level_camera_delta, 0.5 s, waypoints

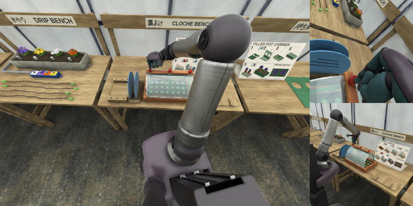R -28 533 595, -18 98 11, -82 -21 53, 0, tips 21 44 80, 17 46 124, 6 44 74, -10 40 67, -22 38 60. Base. Camera 786, 0 86 51, 100 0 0

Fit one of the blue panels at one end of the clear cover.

R500480500500500500500t501501500i499503501m500500500r500500500l500501501 B500500500
